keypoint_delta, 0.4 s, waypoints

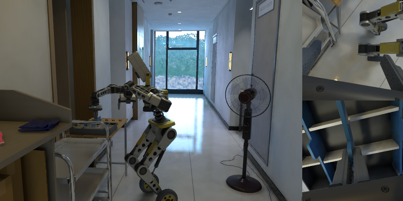R -503 503 2206, 0 100 0, -99 0 11, 6. L -189 339 1845, -17 84 52, 95 1 31, 99. Base. Camera 1312, 0 15 99, 100 0 0

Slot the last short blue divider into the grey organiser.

R499506495495500512506500511 L500500500 B501500500
